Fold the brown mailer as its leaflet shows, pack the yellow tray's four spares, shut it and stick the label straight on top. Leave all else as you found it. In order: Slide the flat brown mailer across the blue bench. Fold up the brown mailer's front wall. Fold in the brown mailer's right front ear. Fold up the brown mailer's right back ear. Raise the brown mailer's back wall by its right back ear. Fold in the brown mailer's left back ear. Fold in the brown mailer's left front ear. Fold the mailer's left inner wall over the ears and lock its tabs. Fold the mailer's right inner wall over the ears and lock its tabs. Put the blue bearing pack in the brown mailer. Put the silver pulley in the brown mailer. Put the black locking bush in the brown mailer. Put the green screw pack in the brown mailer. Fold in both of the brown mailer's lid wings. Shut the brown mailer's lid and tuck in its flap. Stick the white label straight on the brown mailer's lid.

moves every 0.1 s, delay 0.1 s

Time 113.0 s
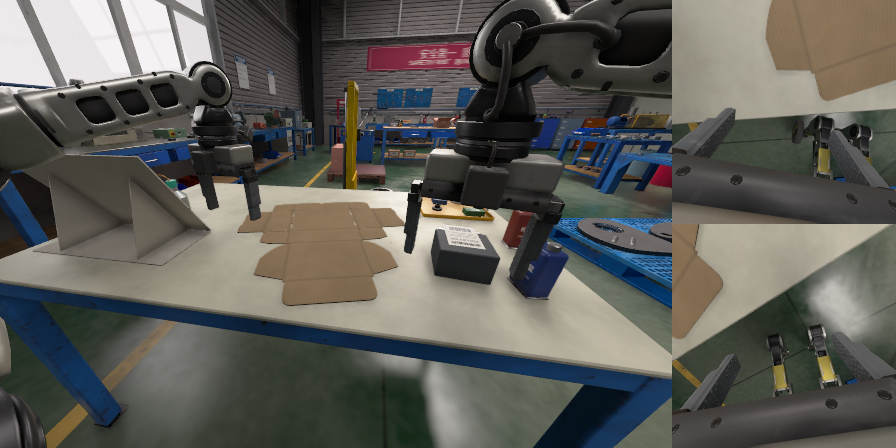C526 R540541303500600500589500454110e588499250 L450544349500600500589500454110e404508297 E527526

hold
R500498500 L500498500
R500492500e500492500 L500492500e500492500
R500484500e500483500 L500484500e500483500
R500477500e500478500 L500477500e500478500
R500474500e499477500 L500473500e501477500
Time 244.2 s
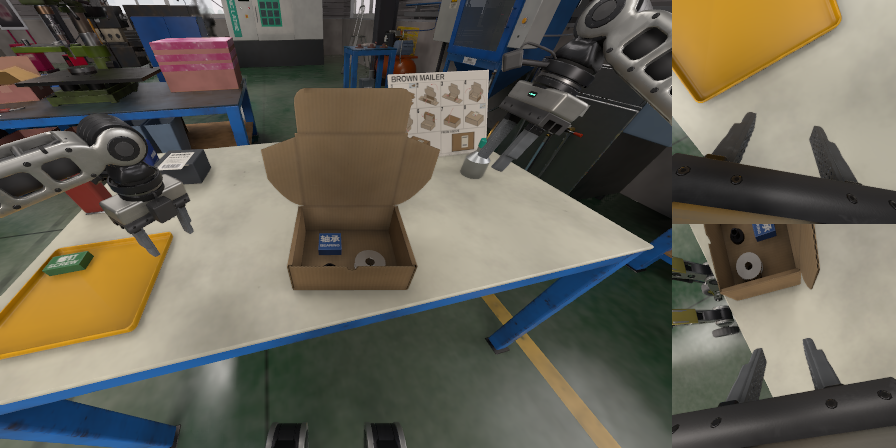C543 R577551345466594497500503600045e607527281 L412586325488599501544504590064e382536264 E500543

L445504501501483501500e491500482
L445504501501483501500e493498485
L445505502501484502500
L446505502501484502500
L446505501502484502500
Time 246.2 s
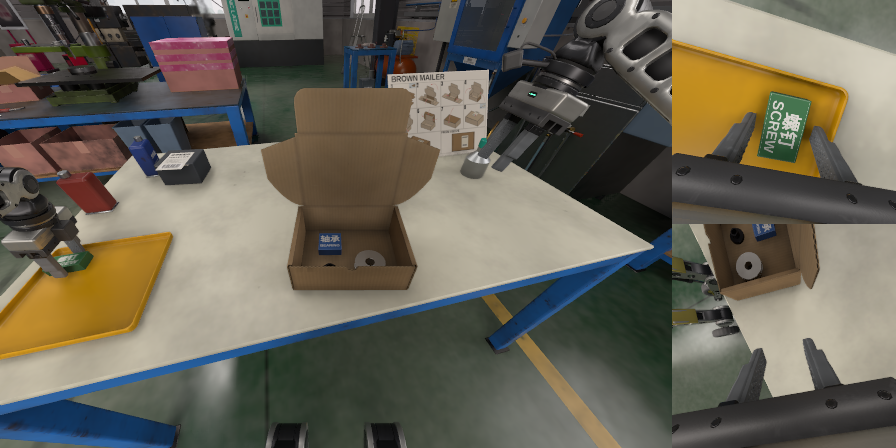C543 R577551345466594497500503600045e607527281 L341608328480598494474500596064e386543268 E500543

hold
L500500501500500501496
hold
L500499500500500500496
Le499496499
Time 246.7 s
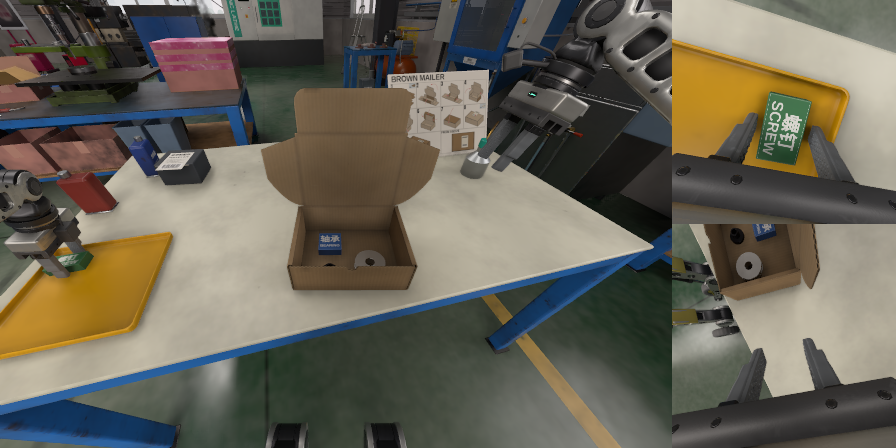C543 R577551345466594497500503600045e607527281 L341609328480598494474500596056e386543268 E500543

L500500500500500500496
hold
L501500500500500500496
hold
L500500500500500500496
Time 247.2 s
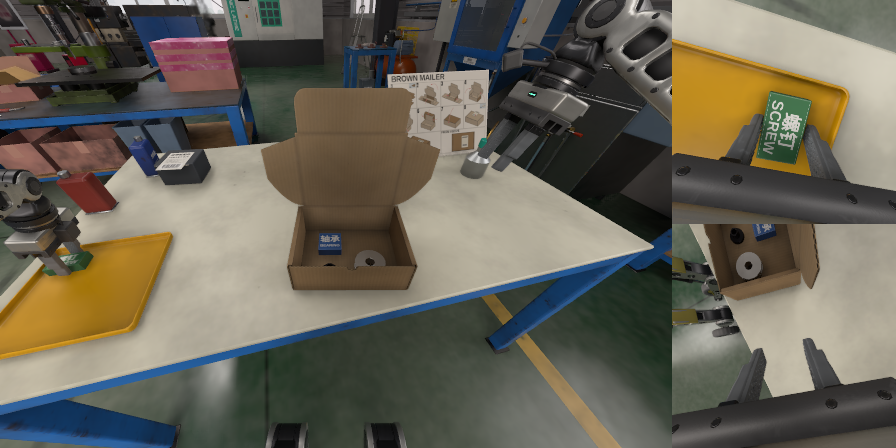C543 R577551345466594497500504600045e607527281 L342608328480598495474500597048e385542268 E500543

hold
L500500500500500500496
hold
L500500500500500500496
hold
L500500500500500500496
hold
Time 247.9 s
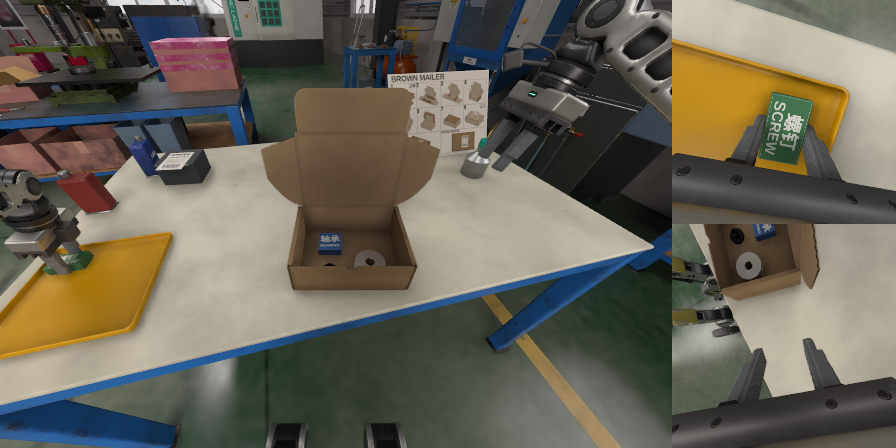C543 R577551345466594497500503600045e607527281 L341608328480598495474500597042e385542268 E500543

hold
L501477500500500500505
L506457500500502500500
L522458501500506500500
L540473502500511500500
L550485503500514499500
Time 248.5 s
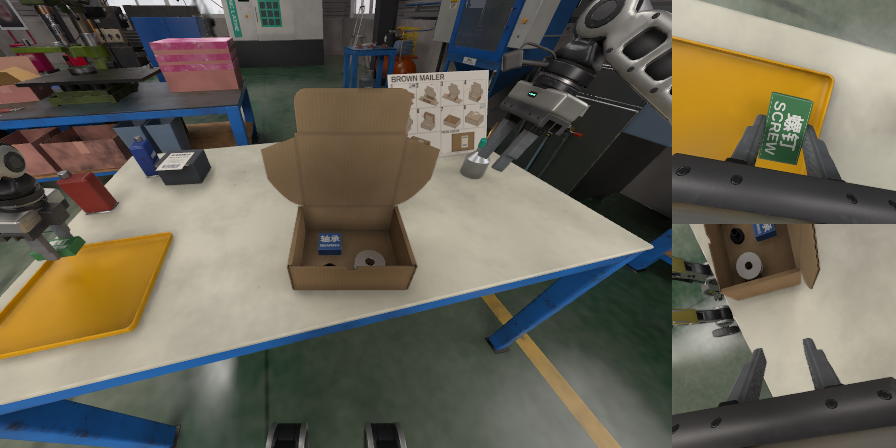C543 R577551345466594497500503600045e607527282 L348594329479598496480500598042e381537263 E500543

L553492503500516499500e494496490
L555495503499516500500e497496494
L556495503499516500500
L556495504500516499500
L555495504500517499500
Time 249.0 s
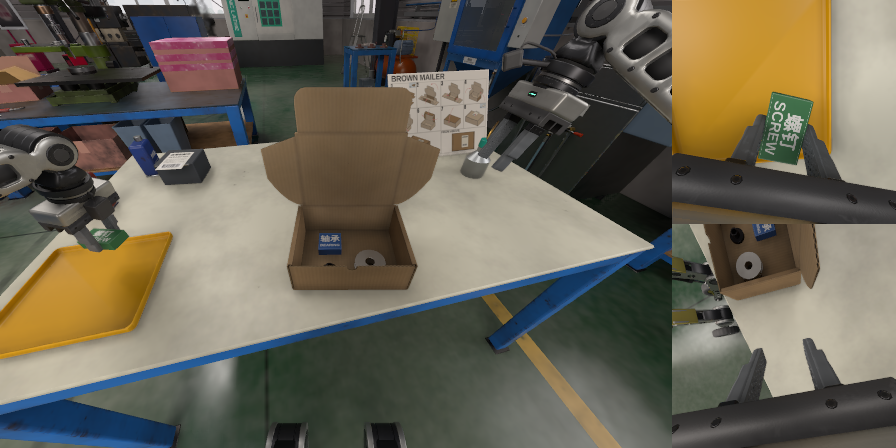C543 R577551345466594497500504600045e607527281 L377589330478598502509500600042e378535257 E500543

L555495504500517499500
L555495504500516500500
L555495503499516500500e509498517
L555495503499517500500e511499519
L555494503500517499500e514501522
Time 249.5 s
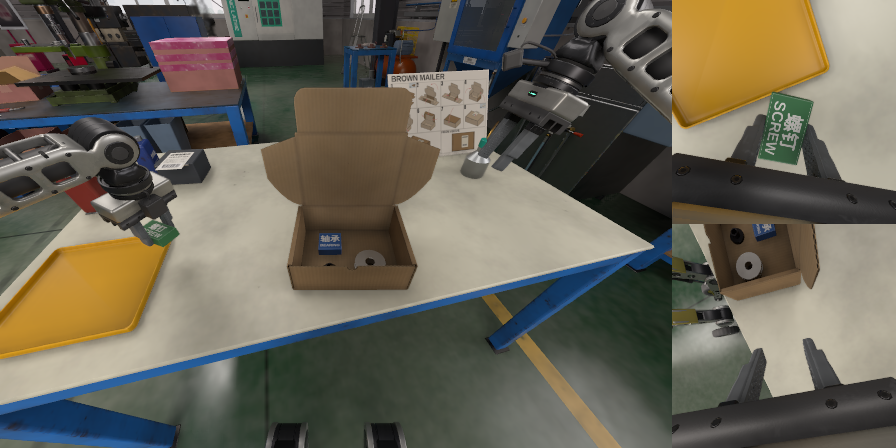C543 R577551345466594497500504600045e607527281 L407587332480598508539500592042e381536263 E500543

L555495503500516499500
L554494504500516500500
L554494504500516500500
L555495503500516500500
L555495503500516500500
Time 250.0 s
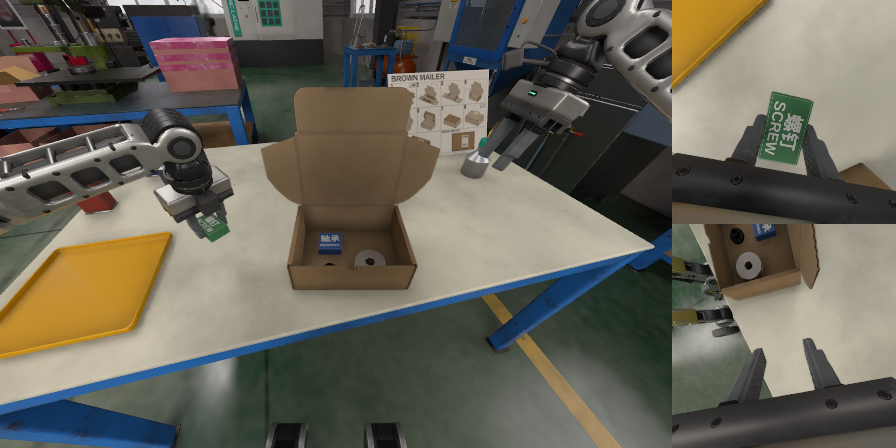C543 R577551345466594497500504600045e607527281 L437584333484598514566500576042e391537276 E500543

L555495505500516500500e531497527
L555496506500515499500e532496525
L555497507500515499500
L554499509500516500500
L554499511500516500500
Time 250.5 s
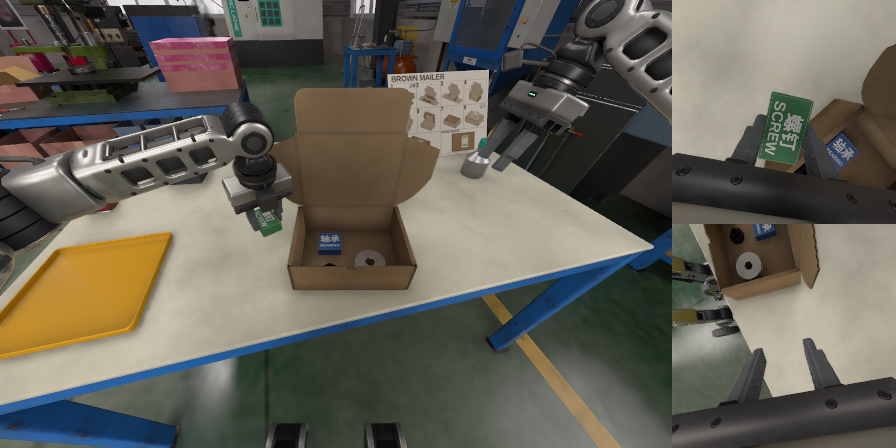C543 R577551345466594497500504600045e607527281 L469582337489598518586501550042e413537293 E500543

L554500511501516500500
L555500511501516499500
L555500511500516499500e545495512
L554500511500516500500e547494509
L554500511501516500500e549494506
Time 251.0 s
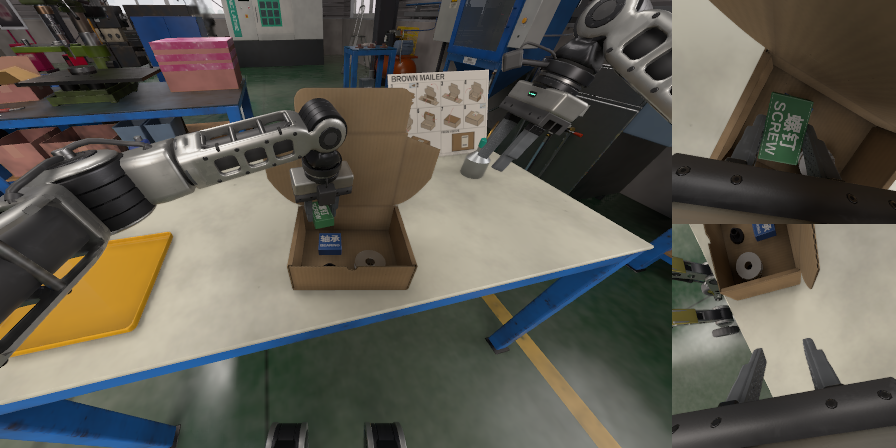C543 R577551345466594497500503600045e607527281 L499582343495598520597501522042e437535300 E500543

L554502511501516500500
L551506510500515499500
L536523507500510499500
L518541504501505500500
L506550502501502500500
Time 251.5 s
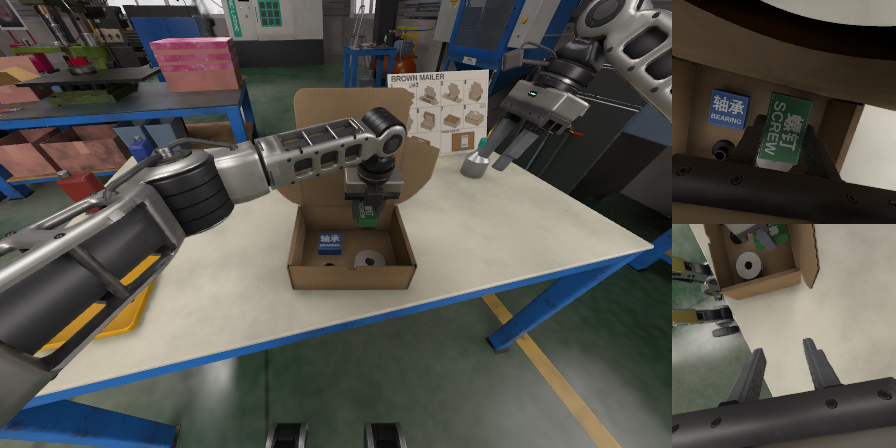C543 R577551345466594497500503600045e607527281 L521592347499598521600501501042e459539299 E500543

L501548501
L500536500
L499523500
L499511500
hold
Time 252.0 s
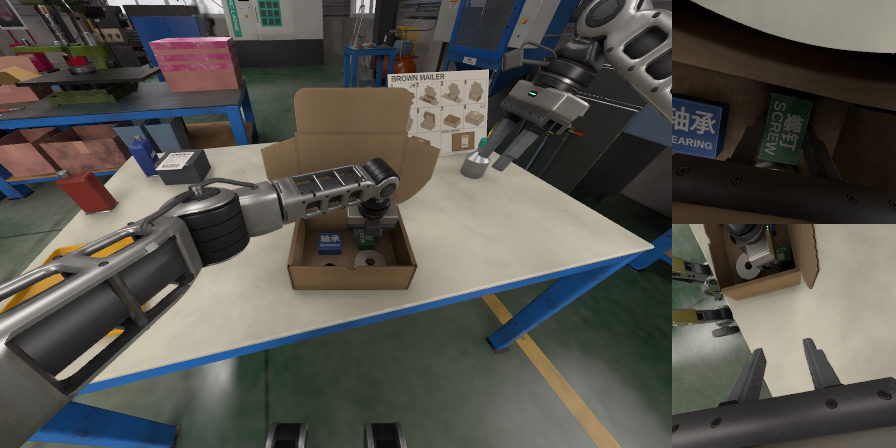C543 R577551345466594497500503600045e607527281 L521608347500598521600500500042e461547297 E500543

hold
L500501500500500500513
hold
hold
hold
L500486500e498490503
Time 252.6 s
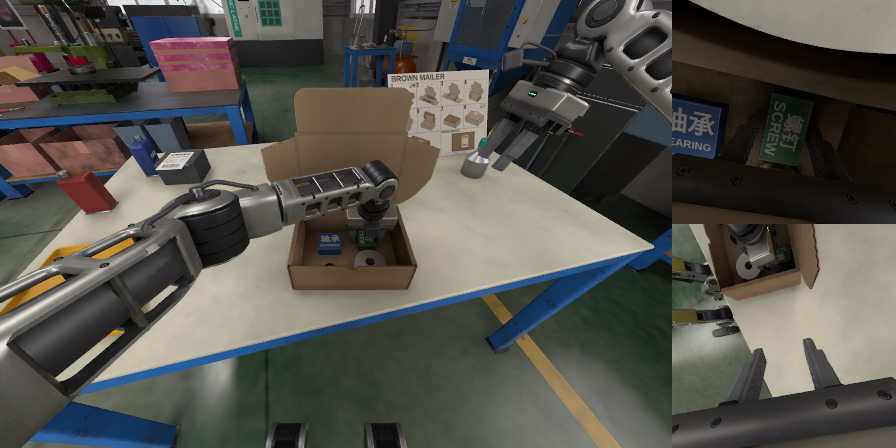C543 R577551345466594497500504600045e607527281 L521609347500598521600500500055e461548297 E500543

L500464501e497479506
L498448501e493473506
L497445499500502499500e491474506
L488454500501506498490e479478506
L475469501503512496500
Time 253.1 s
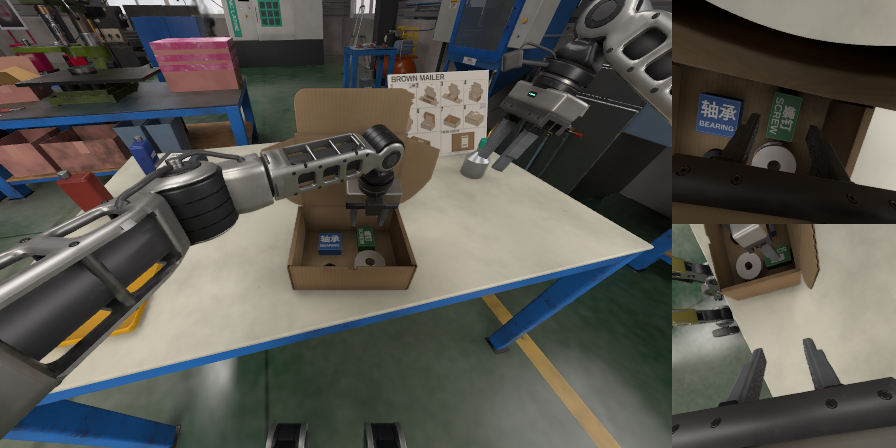C543 R577551345466594497500503600045e607527281 L520587347501598522600499498055e455535300 E500543

L466482501505516495500
L464491500505518494500
L466495500505518494500
L467496501505518495500
L467495500504518495500
